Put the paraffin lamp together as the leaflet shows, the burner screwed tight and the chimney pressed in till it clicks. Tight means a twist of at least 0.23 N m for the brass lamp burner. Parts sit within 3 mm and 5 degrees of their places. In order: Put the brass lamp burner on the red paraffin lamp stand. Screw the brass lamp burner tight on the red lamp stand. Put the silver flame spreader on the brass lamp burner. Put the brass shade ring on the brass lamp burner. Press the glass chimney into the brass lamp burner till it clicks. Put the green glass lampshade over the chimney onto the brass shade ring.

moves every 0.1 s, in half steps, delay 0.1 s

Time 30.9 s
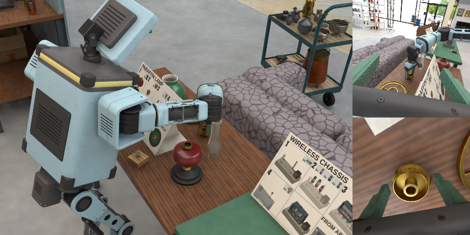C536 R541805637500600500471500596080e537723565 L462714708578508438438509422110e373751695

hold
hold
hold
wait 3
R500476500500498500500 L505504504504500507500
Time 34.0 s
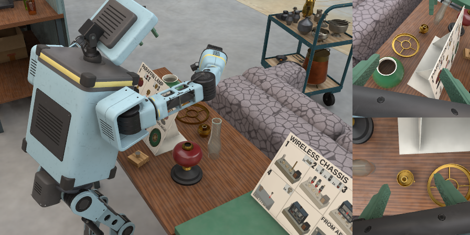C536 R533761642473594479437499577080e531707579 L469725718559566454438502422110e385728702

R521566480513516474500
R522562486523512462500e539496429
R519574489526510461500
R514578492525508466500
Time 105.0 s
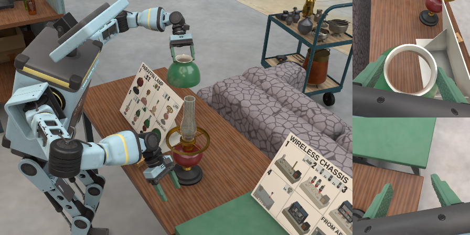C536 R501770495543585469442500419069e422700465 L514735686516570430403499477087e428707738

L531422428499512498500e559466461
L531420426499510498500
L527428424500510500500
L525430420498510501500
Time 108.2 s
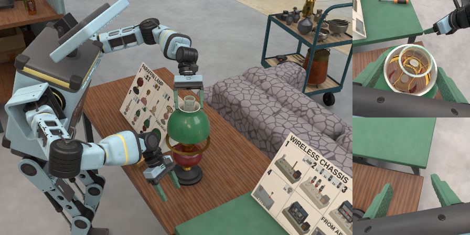C536 R501770495543585469442500419069e422700465 L517726565505570428400500493087e474690671

hold
hold
L498500501
L498502501e498494501
L500506500
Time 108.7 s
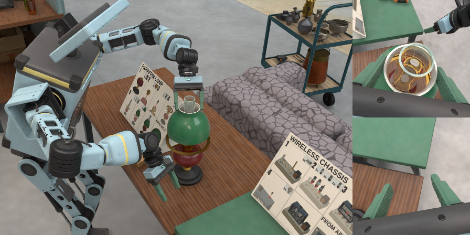C536 R501770495543585469442500419069e422700465 L517726565505570428400500493087e474691671

L499508498
L498512501499500503500
L498508501
L500508500500500500500
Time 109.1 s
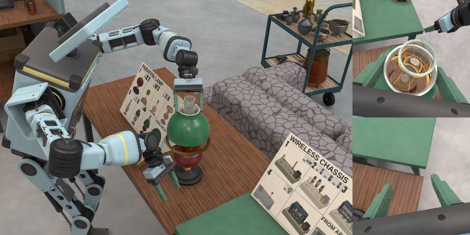C536 R501770495543585469442500419069e422700465 L516729565504570428400499493087e474691671

L500508500
L500510500
L500510500
L498510501
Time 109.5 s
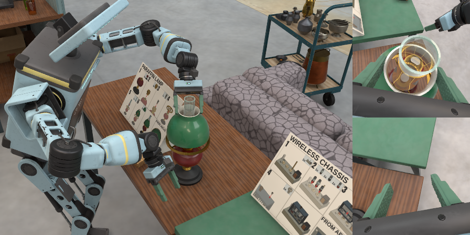C536 R501770495543585469442500419069e422700465 L516731565504570428400499493087e475692671

L499508503
L501510502
L500510500
L500510500
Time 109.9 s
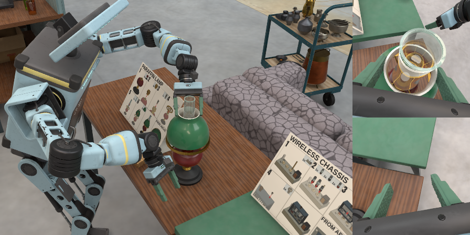C536 R501770495543585469442500419069e422700465 L516733565504570428400499493087e475694671

L500508500
L500508500
L498510501
L498510501
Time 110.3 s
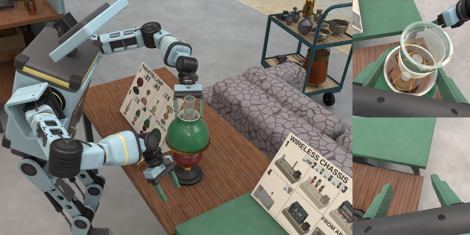C536 R501770495543585469442500419069e422700465 L517736565504570428400499493087e475695671

L500508500
L500504500
L500504500
L498504501
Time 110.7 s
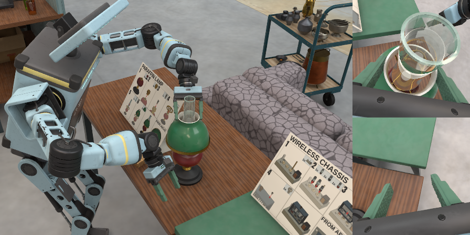C536 R501770495543585469442500419069e422700465 L516738565504570428400499493087e475696671

L499506503
L501508502
L500498500500500500500
hold
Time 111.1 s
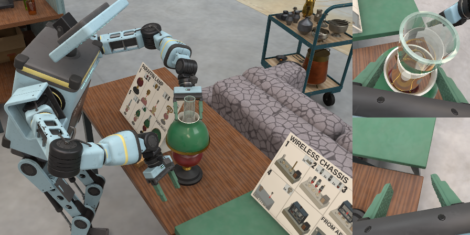C536 R501770495543585469442500419069e422700465 L516738565505569428400500493087e475696671

hold
hold
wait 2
L501500502501500502523
hold
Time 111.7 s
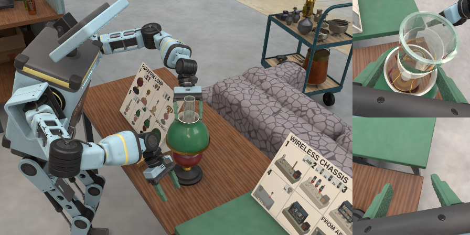C536 R501770495543585469442500419069e422700465 L516738565505569428400500493087e475696671

hold
L499500503
L499486514
L498468530
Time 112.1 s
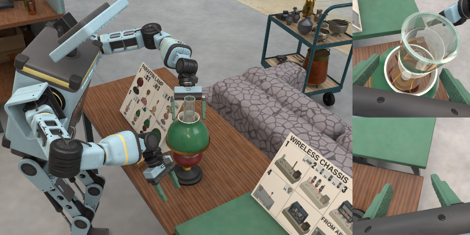C536 R501770495543585469442500419069e422700465 L516738565504570428400499493110e475696671

L497452549
L496444564
L495438574
L495440578500500500500e475474564
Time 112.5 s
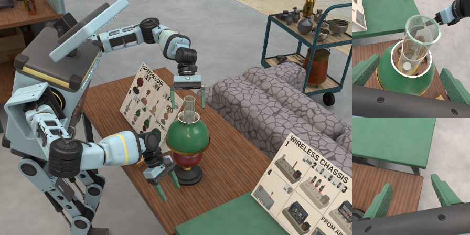C536 R501770495543585469442500419069e422700465 L516728575505570428400499493110e473692681

L496444575e476478556
L494452569e477484549
L497462554
L499474539
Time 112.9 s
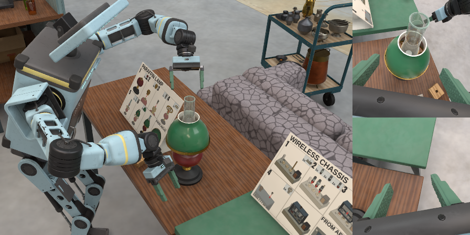C536 R501769495543585469442500419069e422700465 L515716592505569428400500493110e468688694

L499490519
L500496504
L500500500
hold
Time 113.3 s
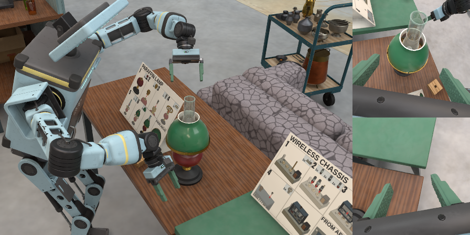C536 R501770495543585469442500419069e422700465 L514712597505570428400499493110e466687697

hold
hold
hold
hold
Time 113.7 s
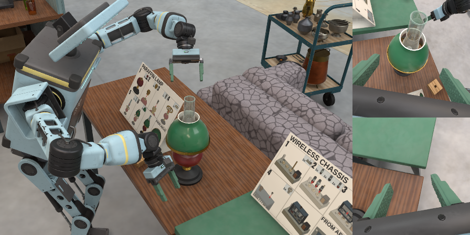C536 R501770495543585469442500419069e422700465 L514712597505570428400499493110e466687697

hold
hold
hold
hold
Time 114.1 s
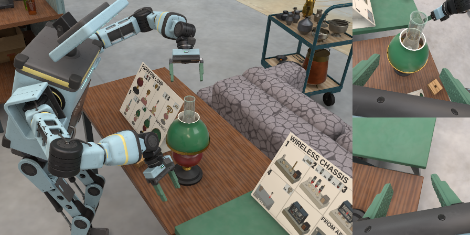C536 R501770495543585469442500419069e422700465 L514712597505570428400499493110e466687697

done
